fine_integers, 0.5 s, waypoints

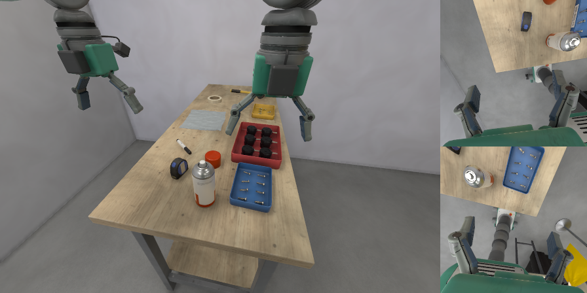R 400 -29 1204, 0 0 -100, 0 -100 0, 116. L 449 322 1209, 0 0 -100, 0 -100 0, 116. Base. Camera 130 16 1366, 80 12 -59, 15 -99 0
40000,-2921,120382,31404,-5,-9,11600,44870,32250,120932,31411,7,-10,11600,0,0,0

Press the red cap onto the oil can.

40583,-2415,119374,31839,1268,916,11600,45764,31296,120445,31380,-618,-39,9999,0,0,0
